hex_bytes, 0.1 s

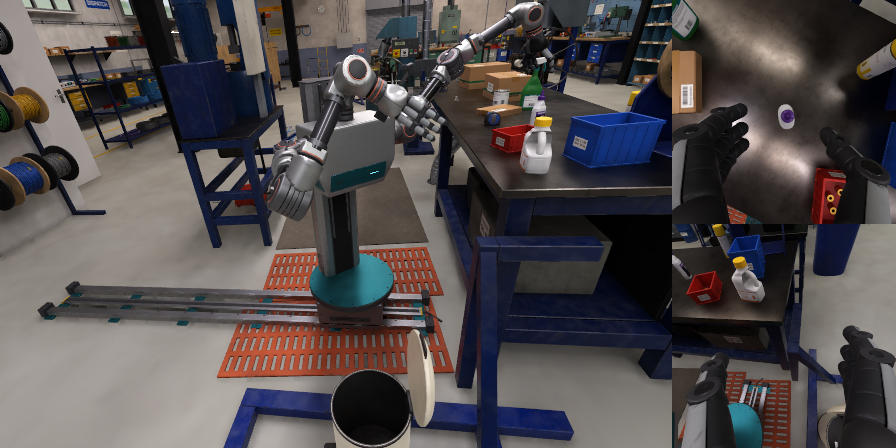R 226 212 906, 83 56 7, 5 4 -100, 126, tips 0 -75 145, 23 74 147, 0 74 147, -23 74 147. L 877 183 1576, 44 89 12, 27 0 -96, 83, tips 0 51 145, 23 -49 147, 0 -49 147, -23 -49 147. Base. Camera 1327, -4 49 87, 100 8 0

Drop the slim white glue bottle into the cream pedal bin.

8008008008008008000008008008008008008008008008008008008007918208F98367ED79A62E8007B5800800857800800857800800857800800800800
